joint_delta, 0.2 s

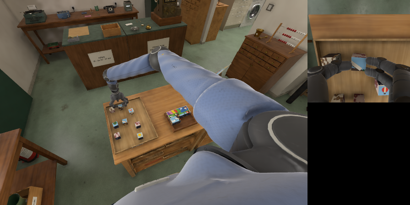R joints 77 14 -114 58 -60 3 -123, 901 -102 43, 0 0 -100, -16 -99 0, 32, tips 0 -28 158, 15 26 160, -15 26 159. Torso joints 908. Base. Head -28 50. Camera 128 -41 959, 56 -30 -77, -47 -88 0

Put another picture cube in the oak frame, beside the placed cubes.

R502501501502499500501485t500506498i500497499m500497499 B500500500 E500500
